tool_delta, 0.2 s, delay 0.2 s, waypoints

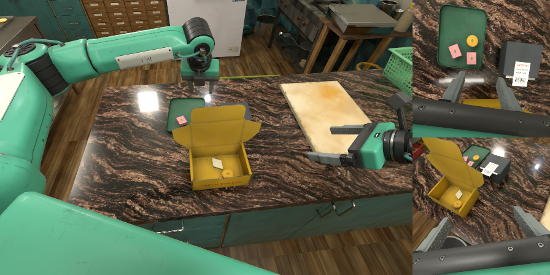R 299 397 305, -53 64 55, 73 1 69, 110. L -17 429 560, 2 96 28, 100 0 -5, 55. Base. Head 17 51. Camera 1571, 0 78 63, 100 0 0

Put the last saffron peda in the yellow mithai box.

R500500500 L539464642500501499500 B500500500
